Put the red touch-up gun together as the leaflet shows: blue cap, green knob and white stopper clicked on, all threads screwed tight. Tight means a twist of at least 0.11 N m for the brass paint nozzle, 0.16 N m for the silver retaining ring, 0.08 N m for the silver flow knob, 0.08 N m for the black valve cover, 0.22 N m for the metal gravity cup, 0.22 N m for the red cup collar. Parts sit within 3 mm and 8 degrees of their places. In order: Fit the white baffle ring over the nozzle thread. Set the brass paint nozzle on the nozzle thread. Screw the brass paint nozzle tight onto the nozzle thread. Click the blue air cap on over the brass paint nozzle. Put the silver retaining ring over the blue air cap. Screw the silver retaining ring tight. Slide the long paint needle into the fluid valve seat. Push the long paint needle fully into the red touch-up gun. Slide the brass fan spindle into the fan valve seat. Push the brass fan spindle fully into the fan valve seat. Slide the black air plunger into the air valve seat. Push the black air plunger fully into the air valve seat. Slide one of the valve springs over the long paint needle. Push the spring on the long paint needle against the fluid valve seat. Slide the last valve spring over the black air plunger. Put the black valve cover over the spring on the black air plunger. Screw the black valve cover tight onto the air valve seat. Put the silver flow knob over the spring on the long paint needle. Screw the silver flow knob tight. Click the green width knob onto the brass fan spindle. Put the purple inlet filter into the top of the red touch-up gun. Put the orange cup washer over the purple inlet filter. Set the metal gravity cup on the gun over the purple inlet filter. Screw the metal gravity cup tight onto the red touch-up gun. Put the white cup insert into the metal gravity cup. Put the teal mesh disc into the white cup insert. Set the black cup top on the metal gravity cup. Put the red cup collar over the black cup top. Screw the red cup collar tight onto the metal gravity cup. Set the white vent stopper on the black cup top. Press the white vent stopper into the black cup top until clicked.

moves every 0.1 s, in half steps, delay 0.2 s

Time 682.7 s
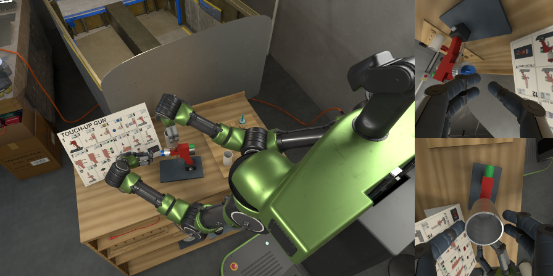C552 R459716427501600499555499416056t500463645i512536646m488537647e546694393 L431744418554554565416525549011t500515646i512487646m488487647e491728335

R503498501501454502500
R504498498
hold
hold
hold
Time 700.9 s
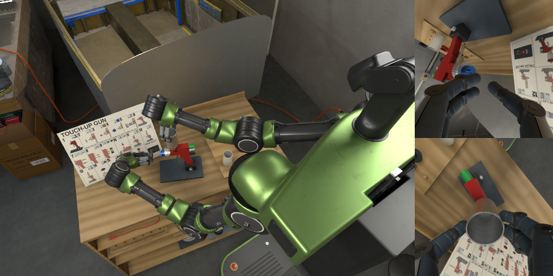C552 R460716427501600500458500409045t500469645i512531646m488531646e536673393 L431744418554554565416525549011t500515646i512487646m488487647e491728335

hold
hold
hold
R506498499500500500500
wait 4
R505498502t500506499i500495499m500494499
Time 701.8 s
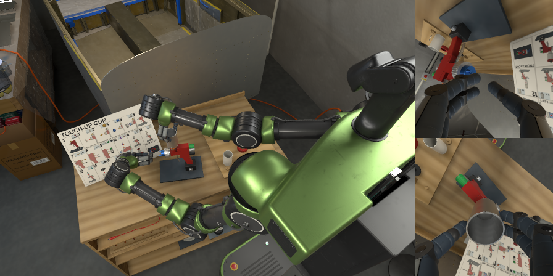C552 R460716427501600500452501412045t500469645i512531646m488532646e535671393 L431744418554554565416525549011t500515646i512487646m488487647e492728335

R503496503499490503500t500501500i500499500m500499500
R503496503499456503500t500498500i500501500m500501500
R503498501498418501500t500497500i500502500m500503500
R504500498500390500500t500496500i500503500m500504500
R504498498500378500500
R505498498501376502500i500502500
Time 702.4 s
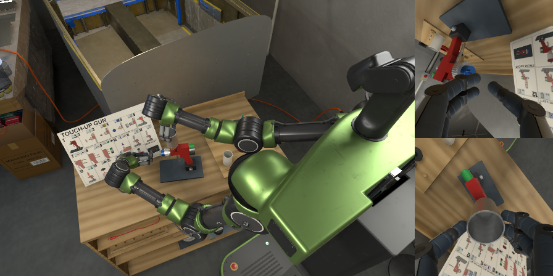C552 R459716427501600499486499401051t500466645i512534646m488535647e539681392 L431744418554554565416525549011t500515646i512487646m488487647e492728335

R504498498501374502500t500498500
R504498498501374502500t500498500
R504498498501380502500
R504498498501416502500
R504498500501454502500
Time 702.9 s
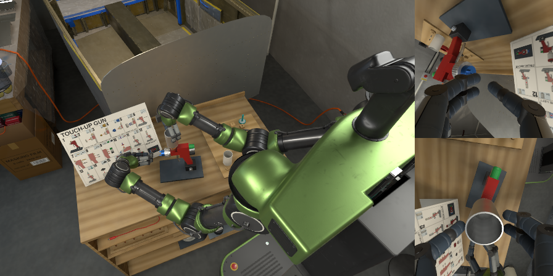C552 R459716427501600500569499427055t500463645i512536646m488536647e548696394 L431744418554554565416525549011t500515646i512487646m488487647e491728335

hold
hold
R504498498
hold
Rt500505501i500495500m500495500
R504498500500502500500
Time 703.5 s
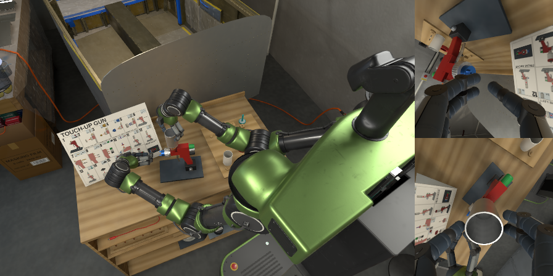C552 R459716427500600500582500443056t500463645i512536646m488536647e549698395 L431744418554554565416525549011t500515646i512487646m488487647e491728335

R504498498500504500500m500495500
R504498498t500501500i500500501m500499500
R504498498500520500500t500504499i500498500m500498500
R504498500500546500500t500509498i500494499m500494499
R504498500500574500500t500513497i500491498m500491498
R504498500500590500500
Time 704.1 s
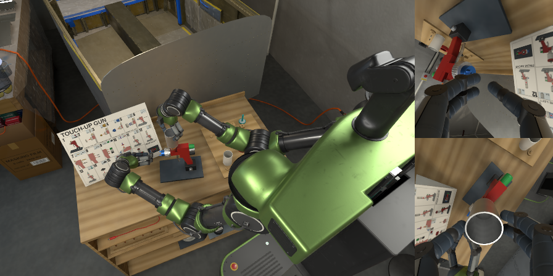C552 R459716427500600500578500437047t500467646i512532647m488532647e548697395 L431744418554554565416525549011t500515646i512487646m488487647e491728335

R504498500500598500500t500514497i500491498m500490498
R504496500502600499500t500513497m500490498
R504496500502600499500
R504496500502600499500
R505496502503600501500
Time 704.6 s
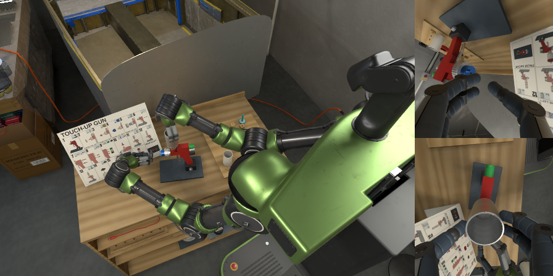C552 R460716427501600499524499403044t500469645i512530646m488531646e542688392 L431744418554554565416525549011t500515646i512487646m488487647e492728335

R505496502503600501500
R505496502503584501500
R505496502502552499500
R505496502500524500500
hold
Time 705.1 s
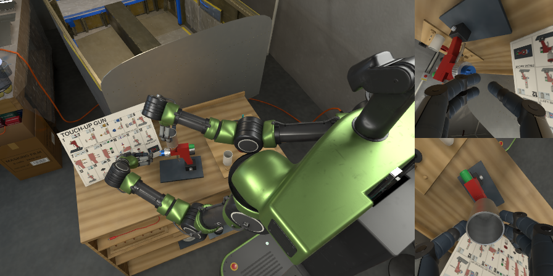C552 R460716427500600500458500409044t500470645i512531646m488531646e536673393 L431744418554554565416525549011t500515646i512487646m488487647e491728335

hold
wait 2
R505496502500498500500t500507499i500493499m500493499
R505496502500490500500t500501500i500499500m500499500
R503496501500458500500t500499500i500501500m500501500
R503498501498420501500t500497500i500502500m500502500
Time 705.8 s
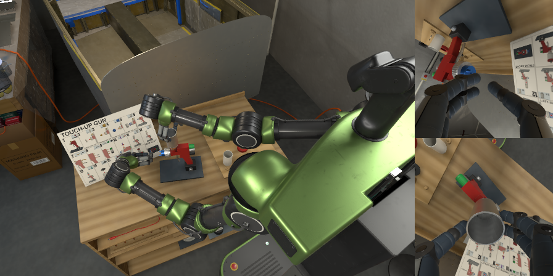C552 R460716427501600500452500412045t500470645i512531646m488532647e535671393 L431744418554554565416525549011t500515646i512487646m488487647e491728335

R504498498498390501500t500496500i500503500m500503500
R505498498501378502500t500496500i500503500m500504500
R505498498501374502500t500496500m500502500
R504498498501374502500t500497500
R504498498501374502500
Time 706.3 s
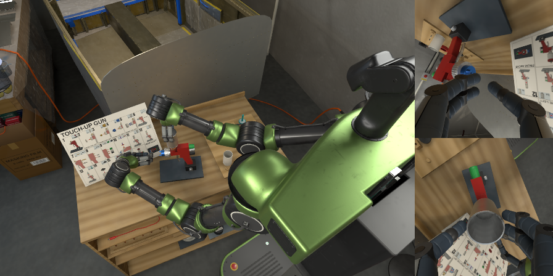C552 R460716427501600499512499401053t500465645i512535647m488536647e543689392 L431744418554554565416525549011t500515646i512487646m488487647e491728335

R504498498501382502500
R504498498501416502500t500499500
R503498501501454502500
hold
hold
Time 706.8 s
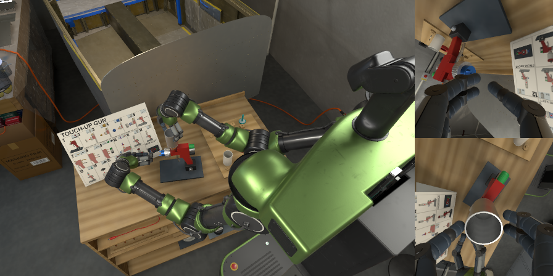C552 R460716427501600500579500439056t500463645i512536647m488536647e549697395 L431744418554554565416525549011t500515646i512487646m488487647e491728335

hold
hold
Rt500505500i500495500m500495500
R504498498500502500500
R504498498500504500500i500495500m500495500
R504498498500510500500t500501500i500499500m500499500
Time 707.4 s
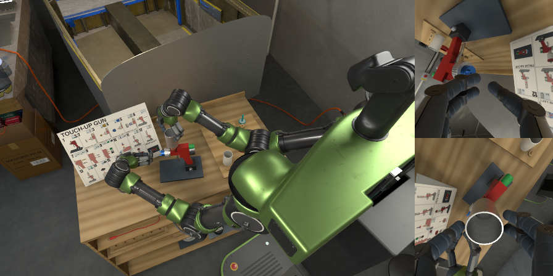C552 R459716427500600500582500442053t500465645i512535647m488535647e549698395 L431744418554554565416525549011t500515646i512487646m488487647e491728335

R504498498500532500500t500504499i500498499m500497499
R504498500500560500500t500509499i500494499m500494499
R504498500500584500500t500513497i500491498m500491498
R504498500500596500500
R504496500500600500500t500513497i500491498m500489498
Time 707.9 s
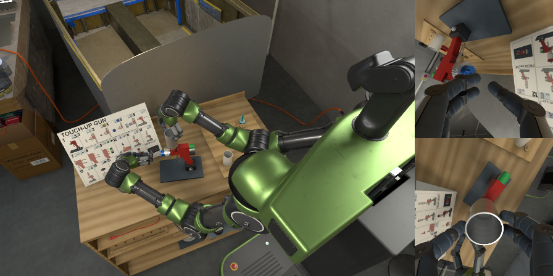C552 R459716427501600500568499426046t500468645i512531646m488532646e547695394 L431744418554554565416525549011t500515646i512487646m488487647e491728335

R504496500502600499500
R504496500502600499500
R505496502502600499500
R505496502503600501500
R505496502503594501500
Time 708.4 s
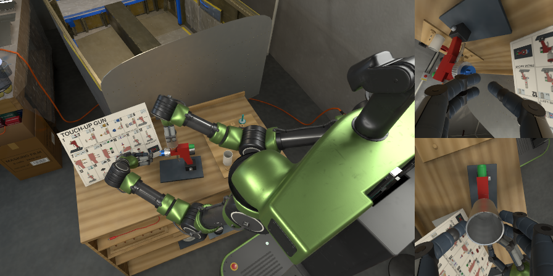C552 R460716427501600499503499400045t500469645i512530646m488531646e540684392 L431744418554554565416525549011t500515646i512487646m488487647e491728335

R505496502503568501500
hold
R505496502500514500500
hold
hold
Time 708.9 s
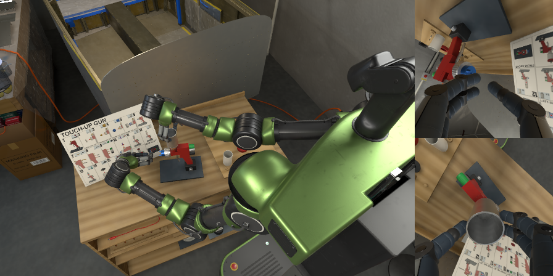C552 R460716427501600500453500412044t500470645i512531646m488532647e536672393 L431744418554554565416525549011t500515646i512487646m488487647e491728335

hold
R506498499500500500500
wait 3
Rt500510498i500490498
R505496502500496500500t500505499i500495499m500494499
R503496503501488502500t500499500i500501500m500501500
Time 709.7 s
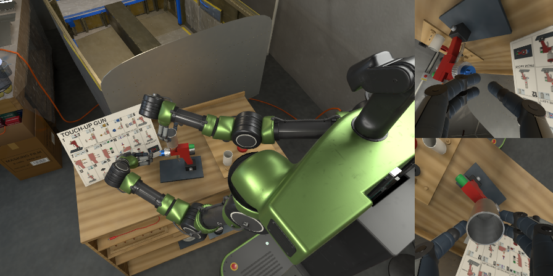C552 R460716427501600500451500413044t500470645i512531646m488532647e535671393 L431744418554554565416525549011t500515646i512487646m488487647e492728335

R503496503501456502500t500498500i500502500m500502500
R503498501499420503500t500497500i500502500m500503500
R504500498498390501500t500496500i500503500m500503500
R504498498500378500500
R504498498500376500500t500497500i500502500
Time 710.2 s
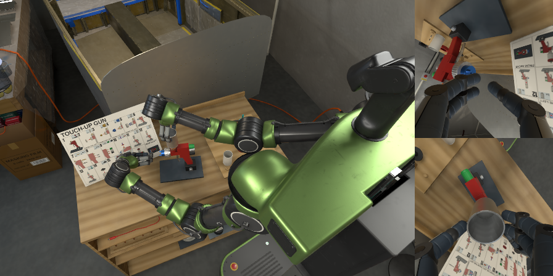C552 R460716427500600499486499401051t500467645i512534646m488535647e539682392 L431744418554554565416525549011t500515646i512487646m488487647e492728335

R503498497501376502500t500498500
R503498497501374502500t500498500
R504498498501380502500
R504498498501414502500
R504498500t500499501
